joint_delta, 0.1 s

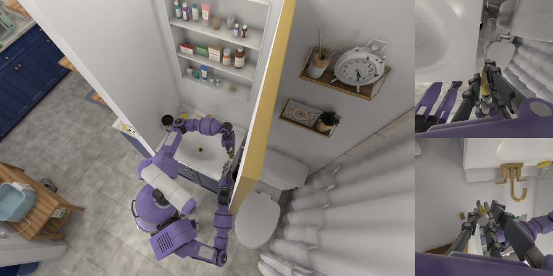R joints 44 36 -48 116 -156 15 -145, 500 161 1018, 46 89 -5, -83 45 33, 23. L joints 54 69 -20 103 -88 91 104, 545 239 1030, 4 -37 -93, 91 -38 19, 16. Torso joints 485. Camera 291 -248 2448, 8 42 -90, 95 -30 -6

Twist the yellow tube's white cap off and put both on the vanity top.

R490511511513552506545489 L492512506510499497522495
